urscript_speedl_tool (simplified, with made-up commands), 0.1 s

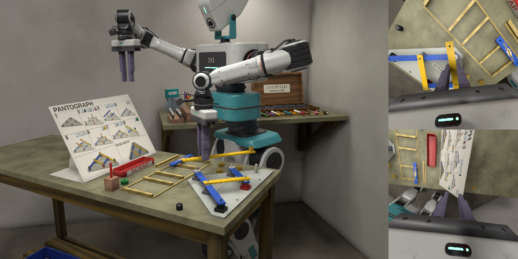R -294 98 1498, 0 100 0, -84 0 54, 31. L 25 343 1124, -1 100 -1, -37 0 93, 20. Base. Camera 435, 0 22 98, 100 2 0

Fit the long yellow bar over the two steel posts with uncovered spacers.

right: speedl(in_tool([0.000, 0.000, 0.000, 0.00, 0.00, 0.00]), a=5)
right: rq_move(193)
left: speedl(in_tool([-0.141, 0.016, 0.045, -0.04, -0.01, 0.37]), a=5)
left: rq_move(255)
set_base([0.000, 0.000, 0.00])
